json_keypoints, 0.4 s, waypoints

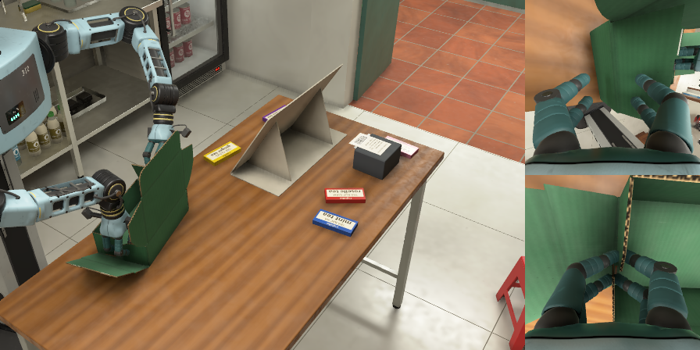R 436 -149 824, 1 1 -100, -1 100 1, 0, tips 19 3 125, 19 16 128, -19 7 125, -19 -6 123. L 433 132 891, 11 -57 -81, -14 -82 56, 59, tips 19 38 131, 19 -38 131, -19 -38 131, -19 36 131. Base. Camera 1140 -1170 1984, -23 76 -61, 96 29 0
{"right": {"points": [434.9, -149.8, 944.3, 435.7, -159.1, 824.3, 435.5, -139.1, 824.4], "thumb": [18.6, 3.2, 125.4], "index": [18.6, 16.2, 128.4], "middle": [-18.6, 7.5, 124.6], "ring": [-18.6, -5.8, 123.4]}, "left": {"points": [419.6, 200.9, 988.3, 427.5, 99.7, 912.9, 438.5, 164.6, 868.7], "thumb": [18.6, 37.6, 130.8], "index": [18.6, -37.8, 131.0], "middle": [-18.6, -38.0, 131.0], "ring": [-18.6, 35.8, 130.6]}, "base": [0.0, 0.0, 0.000]}

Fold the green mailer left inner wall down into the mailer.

{"right": {"points": [437.5, -150.3, 939.7, 437.6, -160.0, 819.7, 437.3, -140.0, 819.7], "thumb": [18.7, 20.0, 112.2], "index": [18.6, -2.3, 121.3], "middle": [-18.6, -7.9, 116.4], "ring": [-18.6, 7.6, 116.4]}, "left": {"points": [416.8, 154.2, 955.5, 425.5, 52.3, 881.1, 436.3, 117.3, 836.1], "thumb": [18.6, 37.8, 130.9], "index": [18.6, -38.1, 131.0], "middle": [-18.6, -38.7, 130.8], "ring": [-18.6, 39.9, 131.3]}, "base": [0.0, 0.2, 0.000]}
